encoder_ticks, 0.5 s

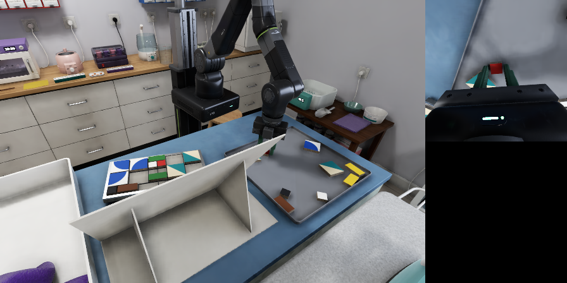R joints 7 49 86 0 45 55, 557 -132 24, -1 0 -100, 89 46 -1, 35. Torso joints 495. Base. Camera 944 -711 541, -62 52 -58, 64 77 1
2133,2602,3030,2045,2563,2677,35,495,0,0,2048

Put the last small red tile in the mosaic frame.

2133,2598,3029,2045,2567,2677,23,496,0,0,2048
